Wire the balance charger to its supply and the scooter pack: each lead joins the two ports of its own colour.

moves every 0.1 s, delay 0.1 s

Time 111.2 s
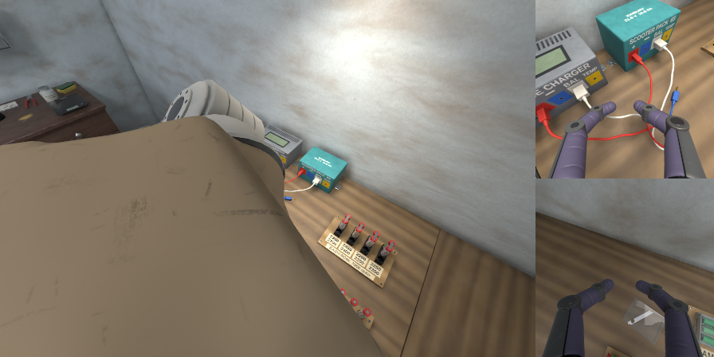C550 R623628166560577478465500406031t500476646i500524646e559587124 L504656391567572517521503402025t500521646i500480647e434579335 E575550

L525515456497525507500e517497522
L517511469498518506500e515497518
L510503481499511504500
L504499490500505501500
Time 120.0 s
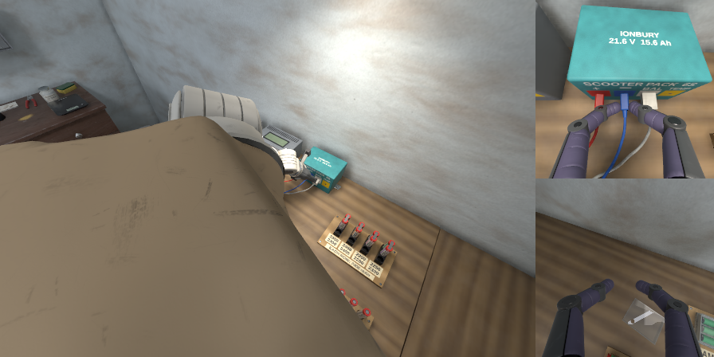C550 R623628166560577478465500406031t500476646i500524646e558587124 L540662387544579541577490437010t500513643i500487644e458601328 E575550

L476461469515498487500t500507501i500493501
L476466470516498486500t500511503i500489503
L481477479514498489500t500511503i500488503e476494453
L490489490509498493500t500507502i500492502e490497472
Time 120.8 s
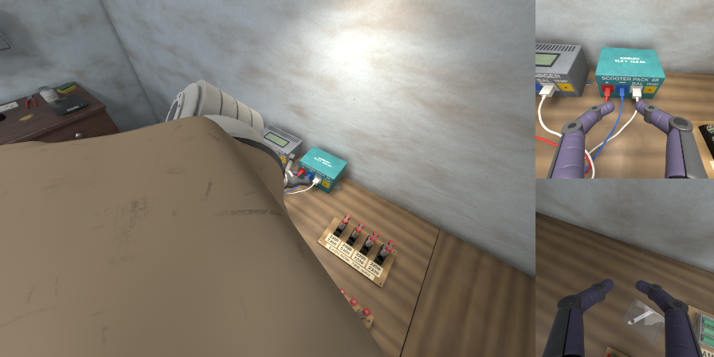C550 R623628166560577478465500406031t500476646i500524646e558587125 L529646375557557559577490437030t500523645i500477646e440598305 E575550

hold
hold
L499499500
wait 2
B499502500
B495507500
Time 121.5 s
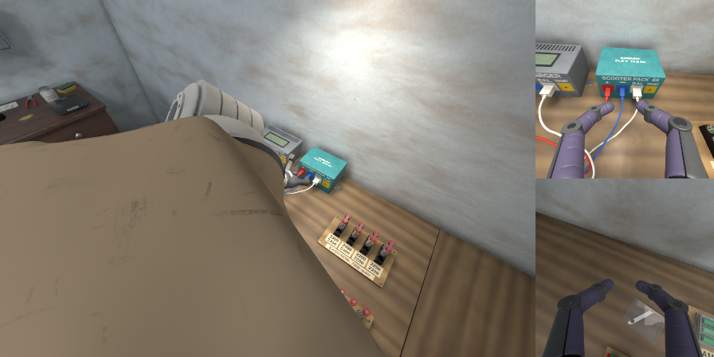C550 R623628166560577478465500406031t500476646i500524646e558587124 L529646375557557560577490437032t500524646i500477646e440598305 E575550

B490514500
B485522500
B480529500
B475536500
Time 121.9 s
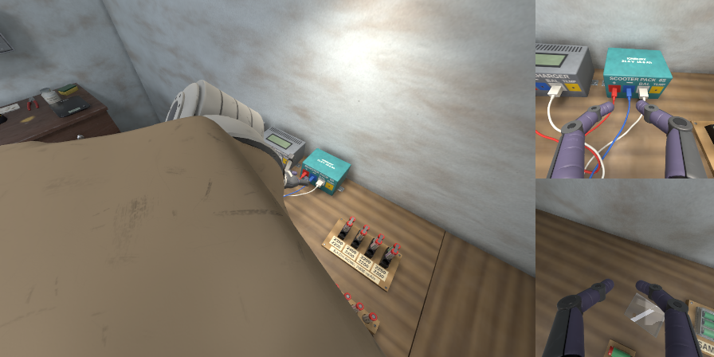C550 R622628166560577478465500406031t500476646i500524646e557587125 L529646375556557560577490437032t500524646i500477646e439598306 E575550

B472541500
B470544500
B469545500
B468546500
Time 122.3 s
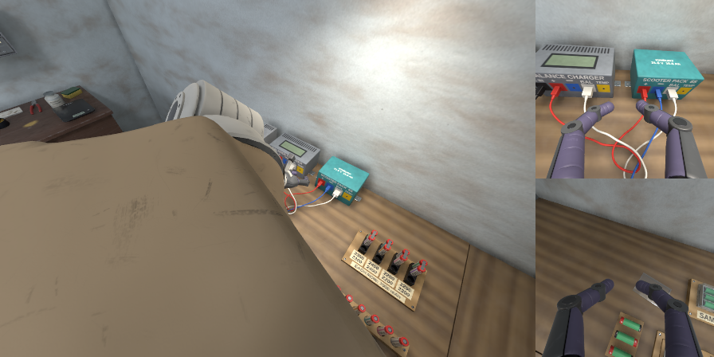C550 R623628166560577478465500406031t500476646i500524646e558587124 L529646375557557560577490437032t500524646i500477646e440598305 E575550

B468546500
B469544500
B472541500
B476535500
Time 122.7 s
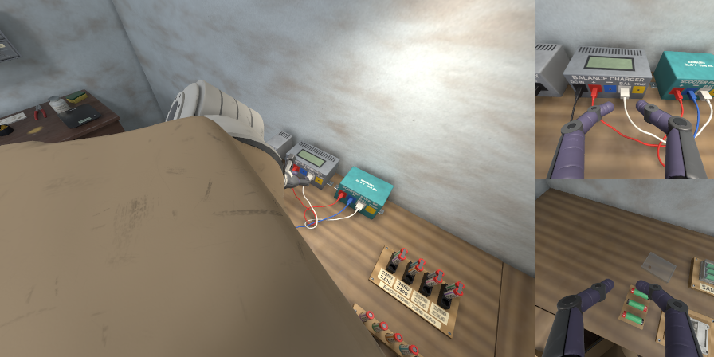C550 R623628166560577478465500406031t500476646i500524646e558587124 L529646375557557560577490437032t500524646i500477646e440598305 E575550

B479530500
B483524500
B489516500
B495508500
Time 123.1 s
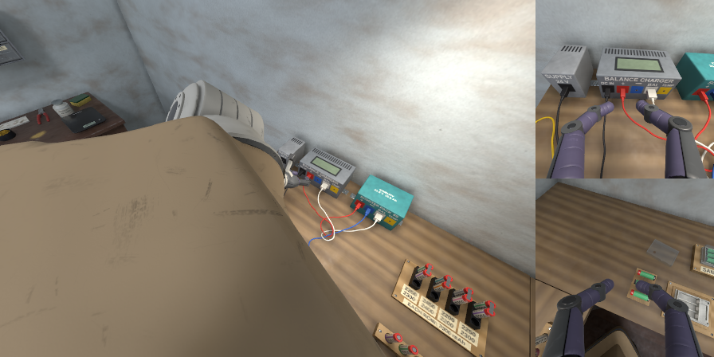C550 R623628166560577477465500406031t500476646i500524646e559587124 L530646374557557559577490437032t500524646i500477646e441598304 E575550

hold
hold
hold
hold
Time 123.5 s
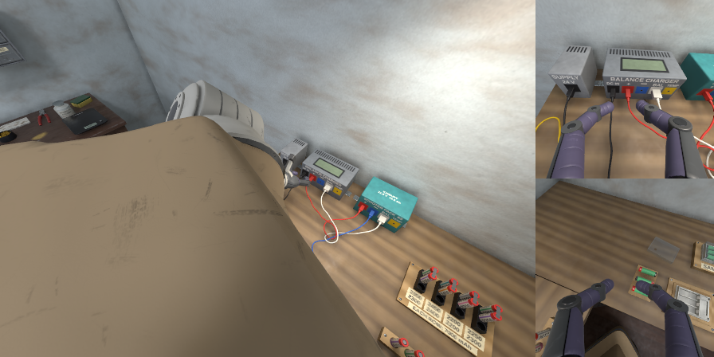C550 R623628166560577478465500406031t500476646i500524646e558587124 L530646374557557559577490437032t500524646i500477646e440598305 E575550

hold
hold
hold
hold
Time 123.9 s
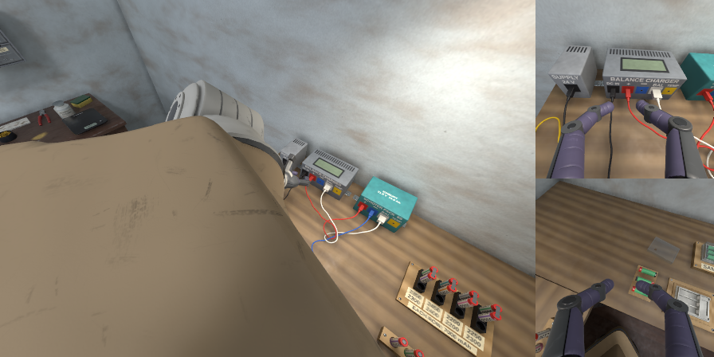C550 R623628166560577478465500406031t500476646i500524646e558587124 L529646375557557560577490437032t500524646i500477646e440598305 E575550

E488504
E462512
E430523
E406530
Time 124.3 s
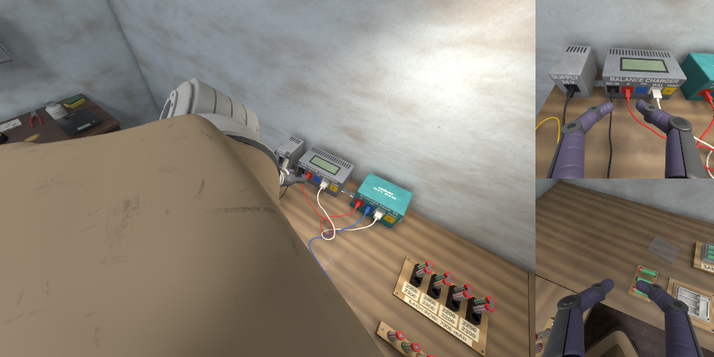C551 R626628172561577480470500405031t500476646i500524646e563587127 L523645376554557562580490440032t500524646i500477646e437598302 E572551

E401532
E417527
E448517
hold
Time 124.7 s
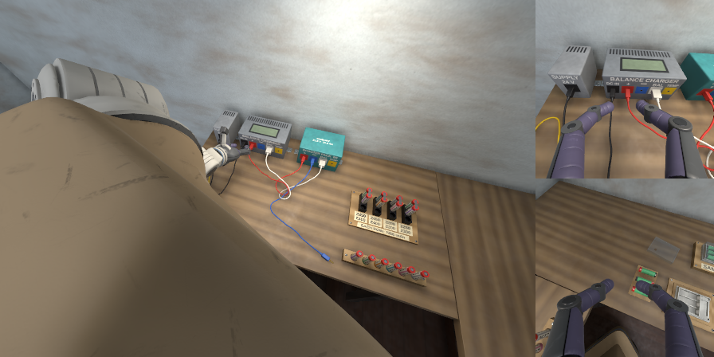C558 R639625226564577505508500400031t500476646i500524646e597584161 L466643376526557578596490475032t500524646i500477646e414595275 E550558

hold
hold
hold
hold
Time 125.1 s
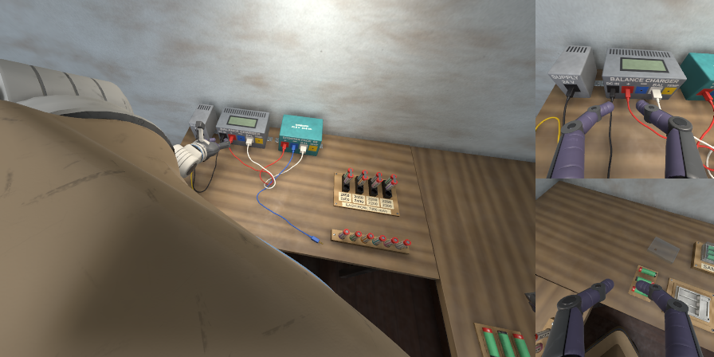C560 R639625238563577510517500401031t500476646i500524646e603584170 L454643373519557580598490483032t500524646i500477646e411595268 E545560

hold
L504499495500503500500
L510500488499508501500
L519502478498516501500
L528503470497522502500
L537504462496528503500
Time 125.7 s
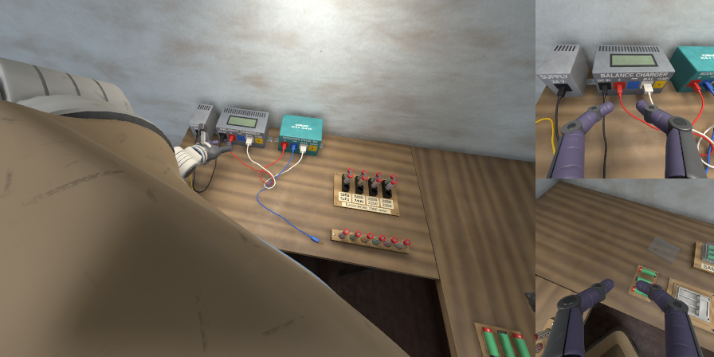C560 R639625238563577510517500401031t500476646i500524646e603584170 L457643370525558577597491476032t500524646i500477646e408593267 E545560

L542505457496533504500
L545505454496535504500
L545505454497535504500
L545505455498535505500e493497539
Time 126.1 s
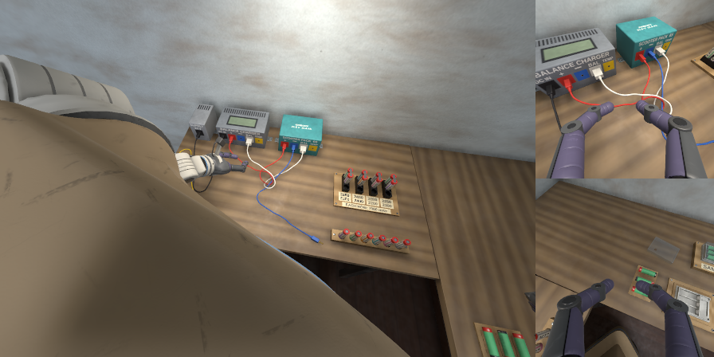C560 R639625238563577510517500401031t500476646i500524646e603584170 L477646351554564555575493434032t500524646i500477646e400587273 E545560

L547505454498536505500
L546505456498535505500
L547505455499535506500
L547505455500535506500
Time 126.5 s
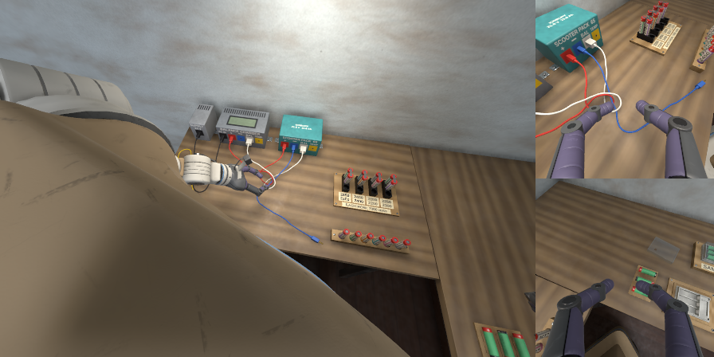C560 R639625238563577510517500401031t500476646i500524646e603584170 L497649331568570522536495407032t500524646i500477646e401589289 E545560

L547505454501535506500
L548508454502536505500
L547511456502535505500
L543515460502531505500
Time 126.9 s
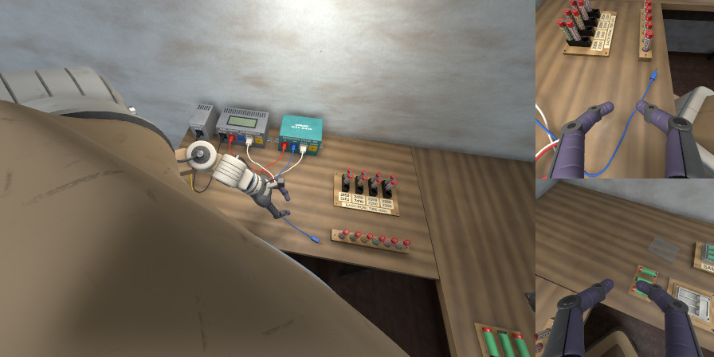C560 R639625238563577510517500401031t500476646i500524646e603584170 L517652311565575490487498401032t500524646i500477646e417597306 E545560

L537517466503527504500
L527512475502520502500
L516504484501512501500
L507500492500506501500
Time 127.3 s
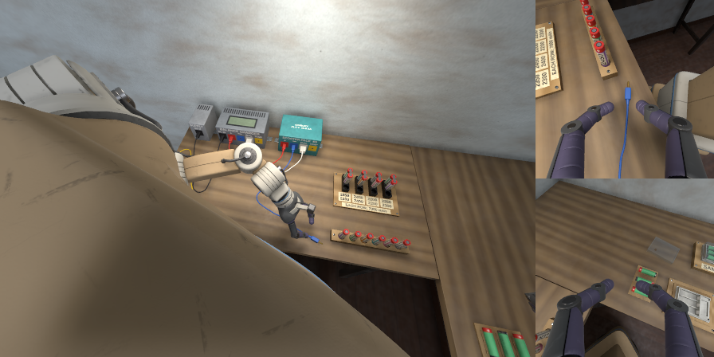C560 R639625238563577510517500401031t500476646i500524646e603584170 L531659297553579470451500413032t500524646i500477646e440603312 E545560

hold
L499499500500500500500
hold
hold
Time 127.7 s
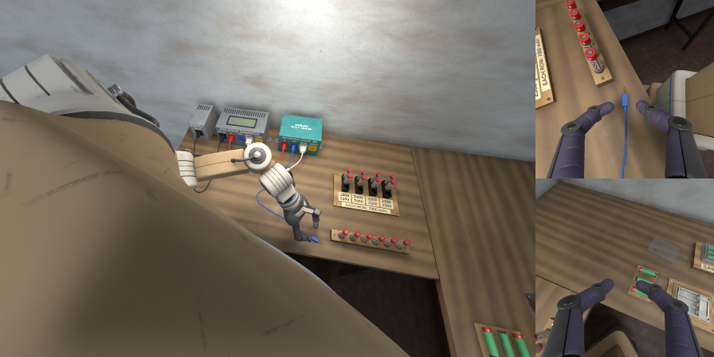C560 R639625238563577510517500401031t500476646i500524646e603584170 L534659295551580468447500415032t500524646i500477646e444603313 E545560

hold
hold
L499499500
hold
L499499501
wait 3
L500504498t500497499i500503500
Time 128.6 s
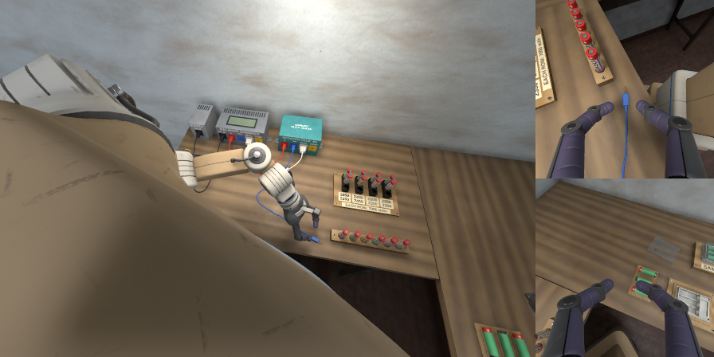C560 R639625238563577510517500401031t500476646i500524646e603584170 L533660295551580468447500415032t500524646i500477646e444603313 E545560

L501510497t500491497i500510497
L502518496t500496499i500504499
L503524495t500502501i500498501
L503521495t500497500i500505500
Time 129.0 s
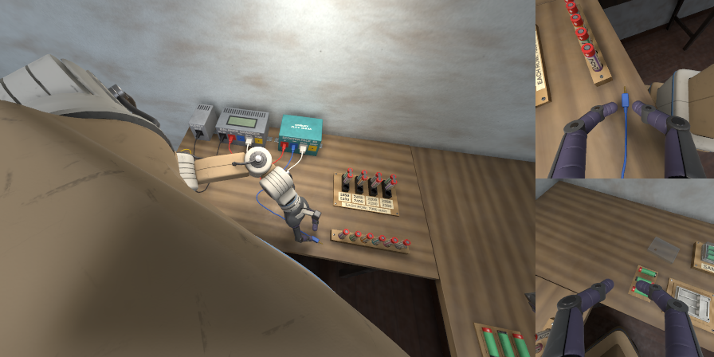C560 R639625238563577510517500401031t500476646i500524646e603584170 L534664294551580468447499415019t500518644i500483645e444604311 E545560

L502514497t500501501i500498501
L500506499t500492498i500510497
Lt500502501i500497501
L499500500t500503501
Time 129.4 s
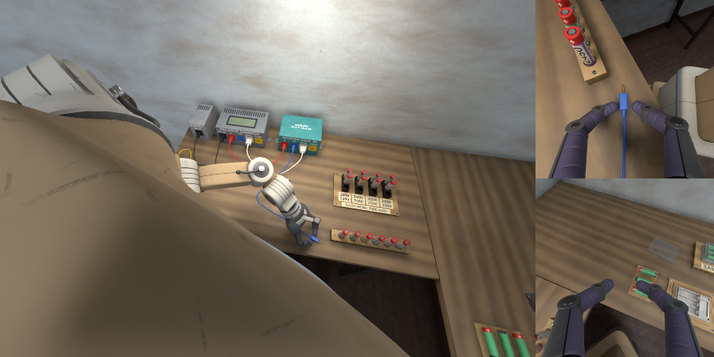C560 R639625238563577510517500401031t500476646i500524646e603584170 L536671293551580468447499415018t500518645i500484645e446605309 E545560

L500500500t500498501i500501502
Li500502501
Li500503501
Lt500496500i500504500
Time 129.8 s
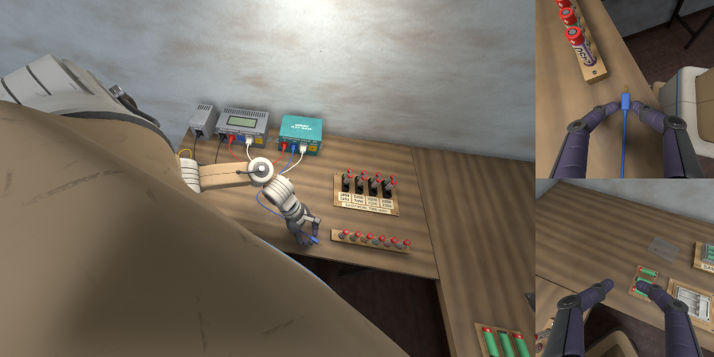C560 R639625238563577510517500401031t500476646i500524646e603584170 L536671293551580468447500415016t500516646i500484646e446605309 E545560

Lt500496500i500505500
Lt500495500i500505500
Lt500493497i500510496
Lt500478488i500532481
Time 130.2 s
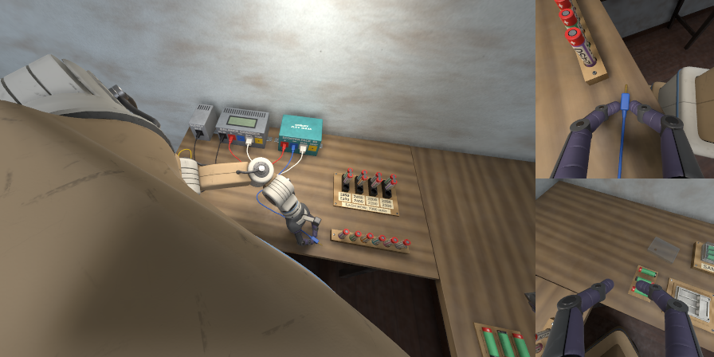C560 R639625238563577510517500401031t500476646i500524646e603584170 L536671293551580468447500415011t500514646i500487647e446605309 E545560

Lt500465476i500547461
Lt500463472i500550455
Lt500463473
Lt500464474i500550456
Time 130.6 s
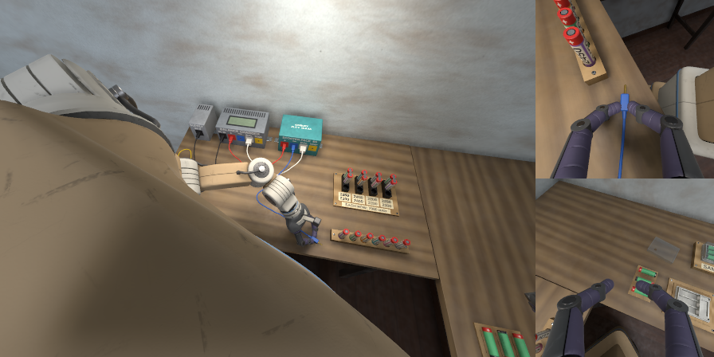C560 R639625238563577511517500401031t500476646i500524646e603584170 L536671293551580468447499415006t500511644i500489645e446605309 E545560

Lt500465475
hold
hold
L498492501
L497483503500498500500
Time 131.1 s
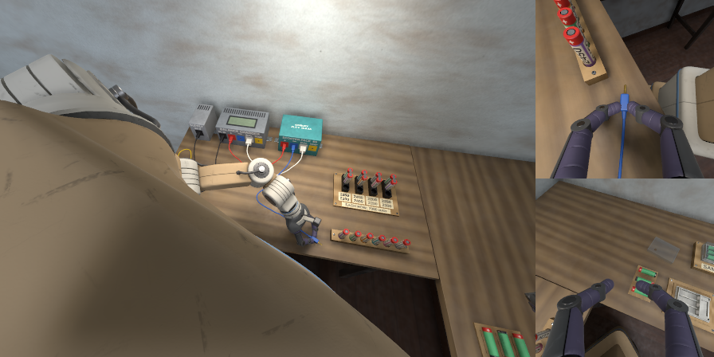C560 R639625238563577510517500401031t500476646i500524646e603584170 L536671293551580468447500415006t500511644i500489645e446605309 E545560

L492471508500494500500t500466477i500548459
L485463514500489500500t500471482i500544468
L476467524499481500500t500476487i500538476
L468476534499474500500t500478488i500535478
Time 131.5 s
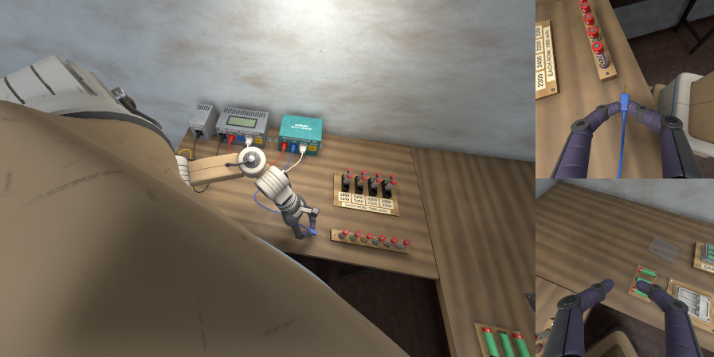C560 R639625238563577510517500401031t500476646i500524646e603584170 L532659297554580474457500410006t500511644i500489645e440604310 E545560

L461487541498469500500t500474485i500540473
L459494543498467500500t500470481i500544467
L457498546498464500500t500467478i500547461
L457498546499464500500t500464474i500550455
